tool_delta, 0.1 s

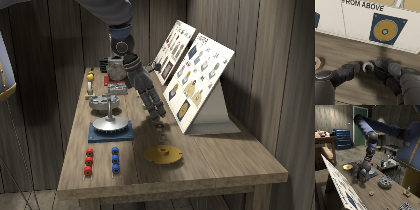R -8 420 1101, 39 91 12, 30 0 -95, 33, tips 0 -28 177, 15 27 178, -15 27 178. Base. Camera 456, 0 34 94, 100 0 0

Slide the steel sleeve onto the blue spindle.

R499500501500500500492t500505500i500496500m500496500 B500500500
